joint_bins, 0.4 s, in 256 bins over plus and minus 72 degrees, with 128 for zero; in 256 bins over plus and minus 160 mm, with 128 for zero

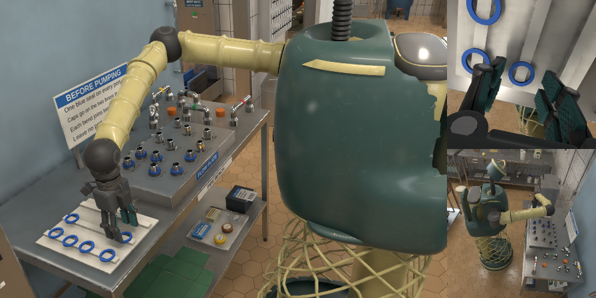R joints 99 0 73 98 98 72 -74, 577 271 52, -1 0 -100, -19 -98 0, 53. Torso joints 629. Base. Camera 51 925 750, 27 -81 -51, -96 -28 -6

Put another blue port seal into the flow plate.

128 128 128 128 128 128 128 122 128 128 128 128
